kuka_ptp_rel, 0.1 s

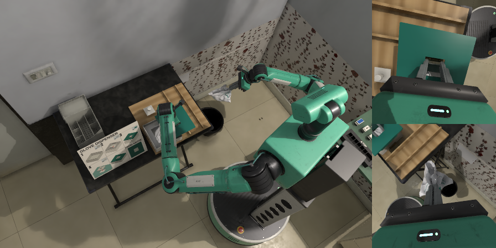R joints 25 45 -34 125 -129 76 8, 532 -180 904, 42 40 -82, 68 -73 -1, 2. L joints 45 35 -47 89 70 -92 116, 609 191 834, -6 -31 -95, -98 22 -1, 31. Torso joints 649. Base. Camera 67 758 2383, 28 -35 -89, -68 -73 6

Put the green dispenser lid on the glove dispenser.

R: GRIP(2.8)
L: PTP_REL {A1 -0.20, A2 1.10, A3 0.74, A4 -1.27, A5 0.59, A6 0.45, A7 -2.39}
L: GRIP(39.6)
